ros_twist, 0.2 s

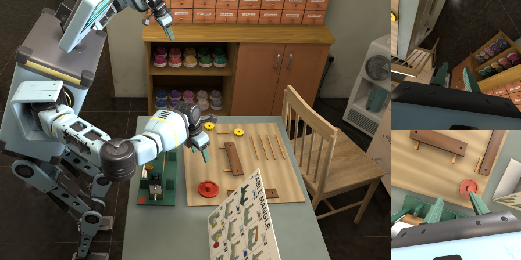R 563 -236 146, 26 2 -97, 55 -83 13, 62. L 442 385 312, 31 15 -94, -43 90 0, 37. Base. Camera 470 -1236 1128, 5 76 -65, 100 -4 4

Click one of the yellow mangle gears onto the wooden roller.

right_twist: {linear: {x: 0.000, y: 0.000, z: 0.000}, angular: {x: 0.00, y: 0.00, z: 0.00}}
right_gripper: {position: 0.062}
left_twist: {linear: {x: 0.000, y: 0.000, z: 0.000}, angular: {x: 0.00, y: 0.00, z: 0.00}}
left_gripper: {position: 0.037}
cmd_vel: {linear: {x: -0.005, y: -0.037}, angular: {z: 0.12}}
